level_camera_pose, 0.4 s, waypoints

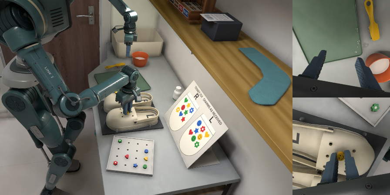R -11 771 883, 0 100 0, -71 0 -70, 14. L -35 688 1319, 0 100 1, 3 -1 100, 60. Base. Camera 868, 6 61 79, 99 -10 0
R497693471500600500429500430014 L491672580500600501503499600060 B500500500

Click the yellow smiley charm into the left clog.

R497695471500600500429500430000
